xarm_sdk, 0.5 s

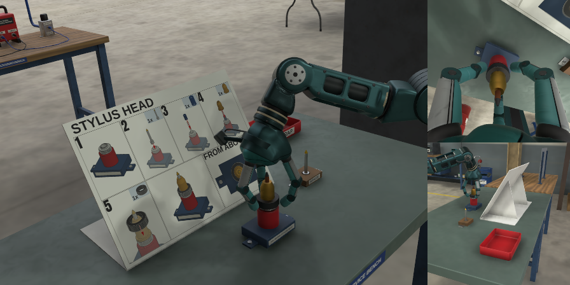R 476 401 944, 0 0 -100, -13 -99 0, 51, tips 0 -34 153, 29 16 152, -30 17 152. Camera -39 997 1448, 67 -60 -43, -69 -72 -8
arm.set_servo_cartesian([476.2, 401.1, 944.0, 179.8, 0.2, -7.6])
arm.set_gripper_position(293)
arm.move_thumb(0.0, -33.7, 152.6)
arm.move_index(28.6, 16.5, 152.5)
arm.move_middle(-29.9, 17.2, 152.4)

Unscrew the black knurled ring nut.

arm.set_servo_cartesian([475.2, 402.2, 944.1, 180.0, 0.2, -15.6])
arm.set_gripper_position(148)
arm.move_thumb(0.0, -20.0, 149.1)
arm.move_index(12.7, 7.9, 147.1)
arm.move_middle(-14.5, 8.1, 147.5)
